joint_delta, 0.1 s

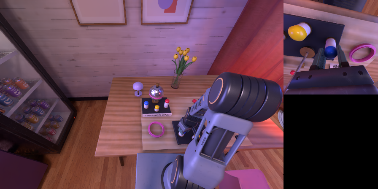R joints 21 19 140 0 21 -45, 328 -105 107, 0 0 -100, -40 91 0, 34. Torso joints 498. Base. Camera 19 168 776, 68 1 -73, 2 -100 0

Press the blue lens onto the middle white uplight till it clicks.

R500525496500479500468 B500500500
